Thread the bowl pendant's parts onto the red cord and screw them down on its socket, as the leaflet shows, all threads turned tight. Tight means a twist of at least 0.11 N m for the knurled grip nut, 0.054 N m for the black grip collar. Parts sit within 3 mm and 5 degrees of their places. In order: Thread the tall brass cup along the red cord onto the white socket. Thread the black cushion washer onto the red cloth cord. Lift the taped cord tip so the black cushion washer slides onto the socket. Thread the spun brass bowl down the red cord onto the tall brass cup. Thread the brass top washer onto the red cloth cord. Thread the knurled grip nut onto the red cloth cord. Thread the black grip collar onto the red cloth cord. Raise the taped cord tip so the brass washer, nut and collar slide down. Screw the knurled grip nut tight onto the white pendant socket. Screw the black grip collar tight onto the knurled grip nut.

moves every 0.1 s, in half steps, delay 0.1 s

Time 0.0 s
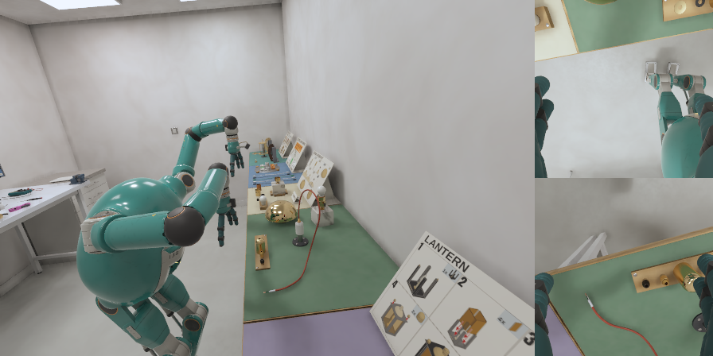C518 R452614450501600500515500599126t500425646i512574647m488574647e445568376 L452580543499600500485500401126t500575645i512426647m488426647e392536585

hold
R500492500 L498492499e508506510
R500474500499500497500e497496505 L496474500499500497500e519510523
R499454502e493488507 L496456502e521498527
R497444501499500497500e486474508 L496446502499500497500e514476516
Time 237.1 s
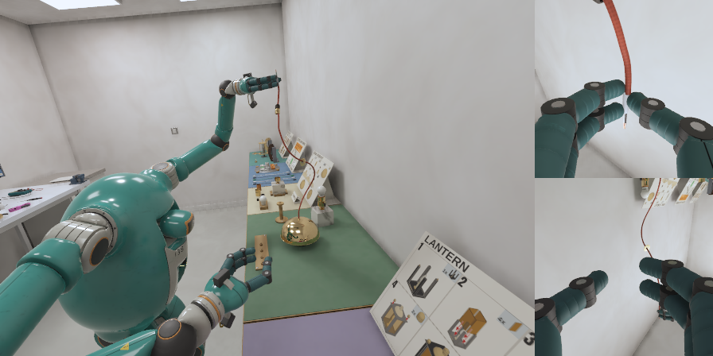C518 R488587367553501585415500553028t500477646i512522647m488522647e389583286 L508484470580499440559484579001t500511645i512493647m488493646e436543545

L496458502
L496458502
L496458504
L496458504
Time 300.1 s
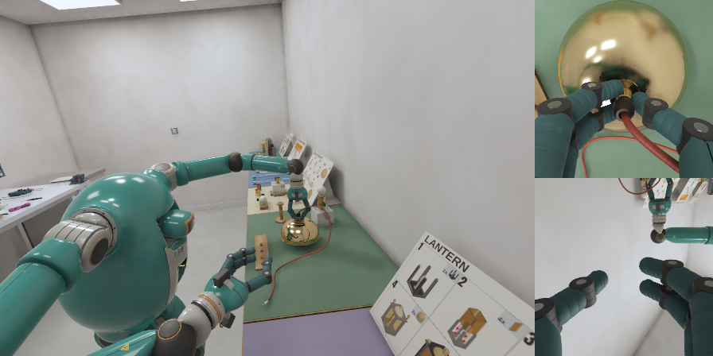C518 R488587367553501585415500553028t500477646i512522647m488522647e389583286 L523629494500600500596500473005t500514645i512491647m488493646e456566526

L500500502500544500500t500499500i500501500m500500501
L500500502500516500500t500501500i500498500m500498500
L500500502500508500500t500502500i500497500m500497500
L500500500500482500500t500503500i500496500m500496500
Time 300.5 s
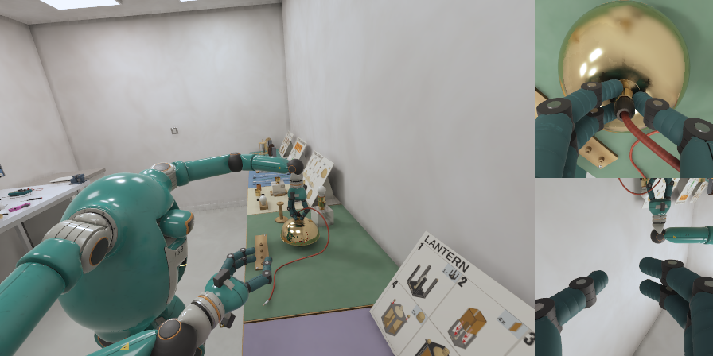C518 R488587367553501585415500553028t500477646i512522647m488522647e389583286 L523629494500600500577500437008t500516646i512490647m488492647e456566526

L500500500500434500500t500507500i500489500m500488500
L500500500500402500500t500508499i500491500m500487500
L500498498500392500500m500491500
L500498498500392500500t500501499m500497500
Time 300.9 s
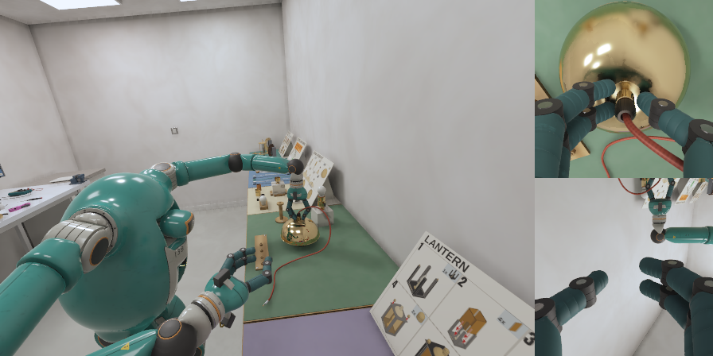C518 R488587367553501585415500553028t500477646i512522647m488522647e389583286 L523629494500600500596500473022t500522646i512482647m488483646e456566526

L500500500500392500500t500497500
L500502500500390500500
L500500500500392500500e500492500
L500500500500390498500
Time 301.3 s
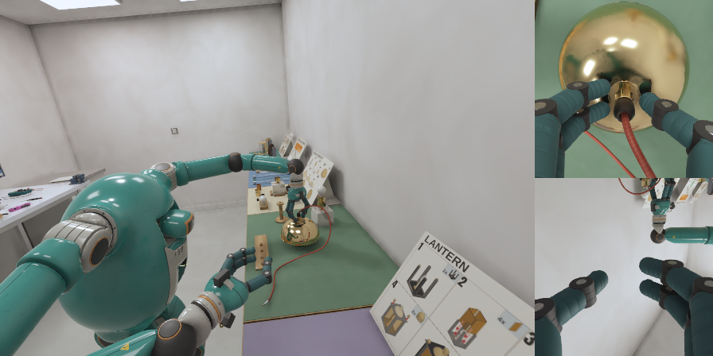C518 R488587367553501585415500553028t500477646i512522647m488522647e389583286 L523629494499600500585500552025t500522645i512480647m488480646e456566526

L500500500498392498500
L500500500498392500500
L500500500498392500500
L500500500500390500500
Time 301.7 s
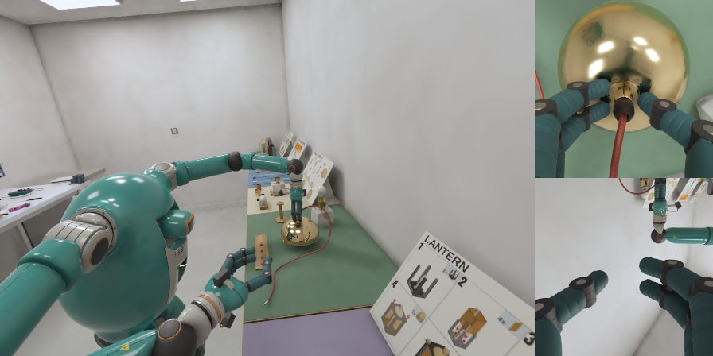C518 R488587367553501585415500553028t500477646i512522647m488522647e389583286 L523629494500600500520500598024t500521645i512480647m488480646e456565526

L500500502500390500500
L502500500500416500500
L500500500500460500500
hold
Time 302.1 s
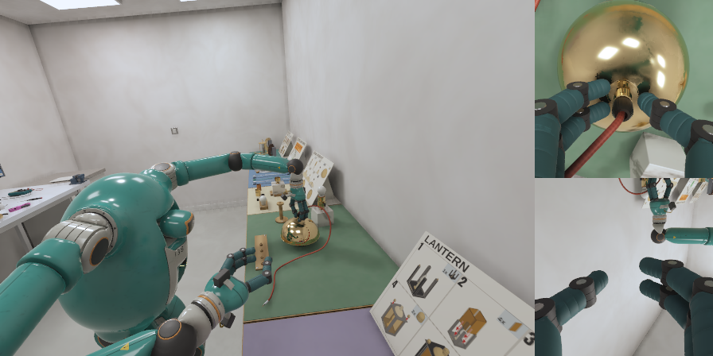C518 R488587367553501585415500553028t500477646i512522647m488522647e389583286 L523629494500600500447500585024t500521645i512480647m488480646e456565526

hold
hold
hold
Lt500496500i500506500m500505500
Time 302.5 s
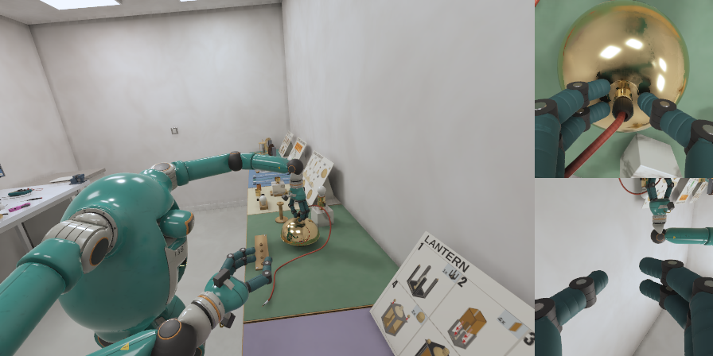C518 R488587367553501585415500553028t500477646i512522647m488522647e389583286 L523629494500600500443500582024t500521645i512480647m488480646e456565526

hold
Lt500496500
Lt500496500i500506500m500505500
Lt500496500i500506500m500505500
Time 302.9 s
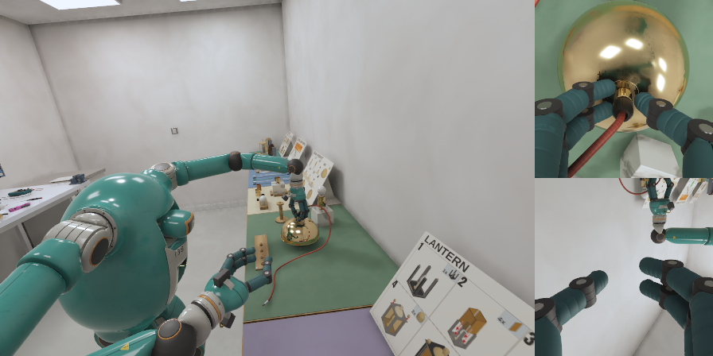C518 R488587367553501585415500553028t500477646i512522647m488522647e389583286 L523629494500600500444500583016t500518645i512485647m488484646e456565526

Lt500496500i500506500
Lt500501500i500506499m500505500
Lt500501500i500501499m500505500
Lm500502500
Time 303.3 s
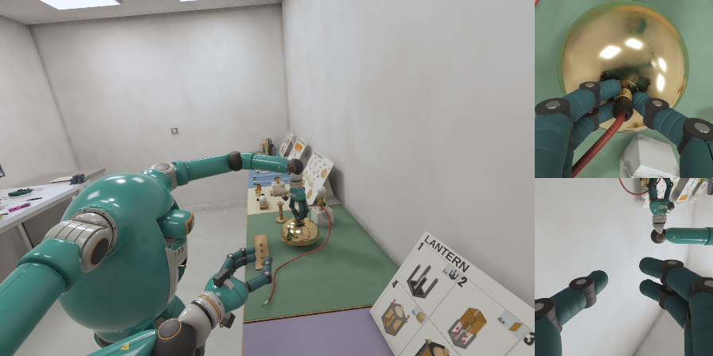C518 R488587367553501585415500553028t500477646i512522647m488522647e389583286 L523629494500600500444500583010t500515646i512489647m488488647e456565526

Lt500494498i500505498m500503498
Lt500490496i500508497m500505497
Lt500491497
L500500500500496500500t500491496i500508497m500506497
L500500500500490500500t500491497m500506498
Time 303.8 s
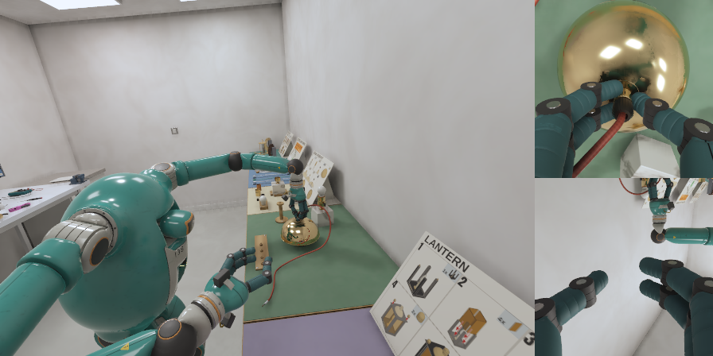C518 R488587367553501585415500553028t500477646i512522647m488522647e389583286 L523629494500600500443500582007t500514645i512491646m488490646e456565526

L500500500500516500500
L500498500500564500500
L500498500500596500500
L500500500500608500500
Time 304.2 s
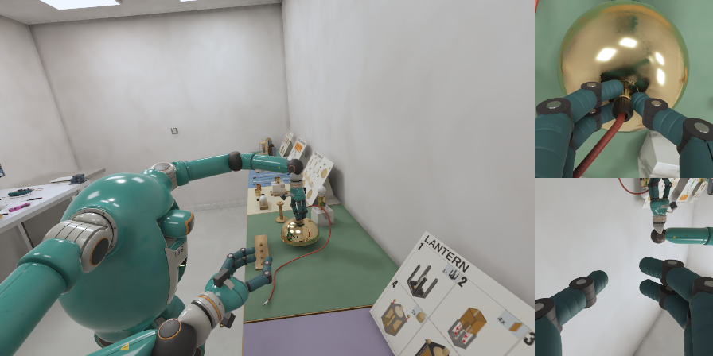C518 R488587367553501585415500553028t500477646i512522647m488522647e389583286 L523629494500600500469500595006t500514645i512491646m488490646e456565526

L500500500500608500500t500490496i500508497m500506497
L500500500500610500500t500489496i500509497m500507497
L500500498502610500500t500488495i500510496m500508496
L500500498502608500500
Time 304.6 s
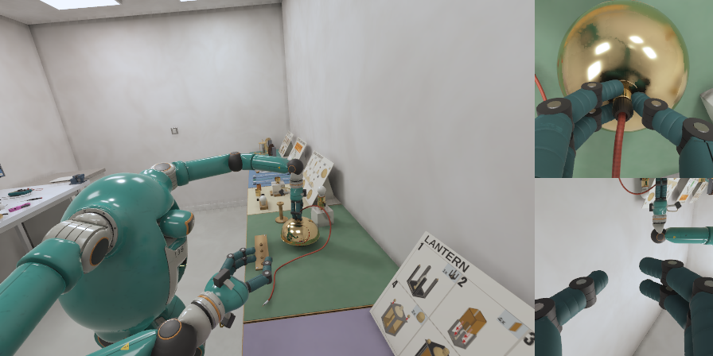C518 R488587367553501585415500553028t500477646i512522647m488522647e389583286 L523629494500600499548500588006t500514645i512491646m488491646e456566527

L500498498502610502500
L498498500500608502500m500507497
L498500500500610500500
L498500500500608500500
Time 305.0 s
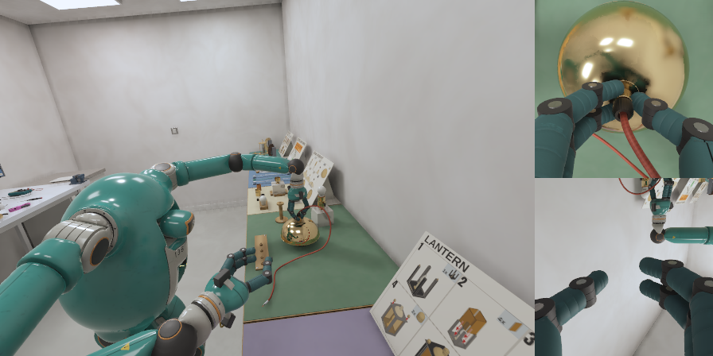C518 R488587367553501585415500553028t500477646i512522647m488522647e389583286 L524629494499600500597501524005t500514645i512492646m488491646e456566526

L498498500500608500500
L498498500500608500500
L498498500502588500500t500494498i500505498m500504499
L498498500502546500500t500501500i500501500m500501500
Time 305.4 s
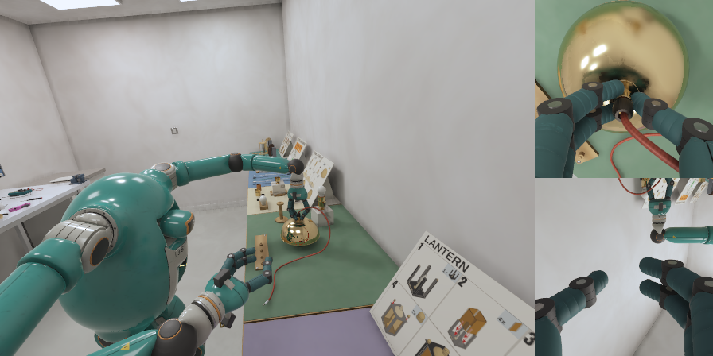C518 R488587367553501585415500553028t500477646i512522647m488522647e389583286 L524629494500600500585500447005t500514645i512492646m488491646e456566526

L498498500500518500500t500501500i500498500m500498500
L498500500500508500500t500502500i500497500m500497500
L500500500500480500500t500503500i500496500m500495500
L500500500500434500500t500506500i500489500m500491500
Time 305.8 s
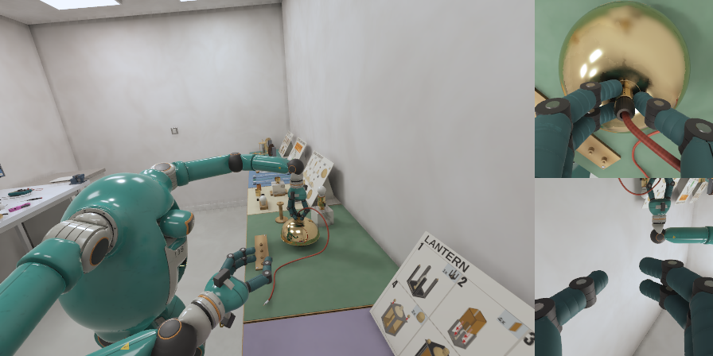C518 R488587367553501585415500553028t500477646i512522647m488522647e389583286 L523629494500600500578501437011t500517646i512490647m488489646e456566526

L500500500500402498500t500507499
L500500500500392498500i500493500
L500500500500390500500t500501500m500497501
L500500500498390500500t500498500e500492498
